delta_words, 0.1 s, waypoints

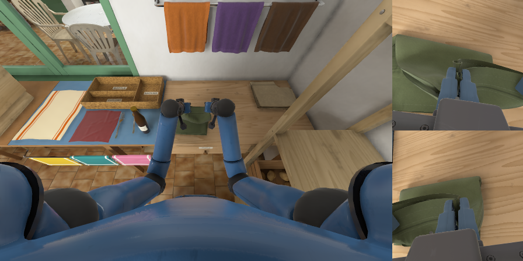R 71 567 505, -19 73 66, 98 21 6, 9. L -55 567 500, 20 73 65, 98 -20 -8, 7. Base. Head 0 58. Camera 1539, 0 85 53, 100 0 0

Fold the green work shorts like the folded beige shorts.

R down 1 near 1 close 1 L down 1 near 1 tipaway 1 close 3 B500500500 E499500
